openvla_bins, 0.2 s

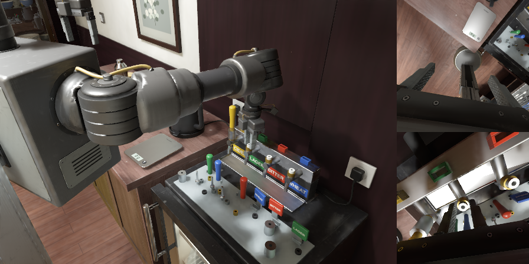R 197 44 1074, 4 85 52, 37 47 -80, 28. L -377 -303 910, 4 85 53, 86 23 -45, 110. Base. Camera 766, -4 -85 -53

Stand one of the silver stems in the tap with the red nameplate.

125 120 120 128 128 128 65 128 128 128 128 128 128 255 128 128 128
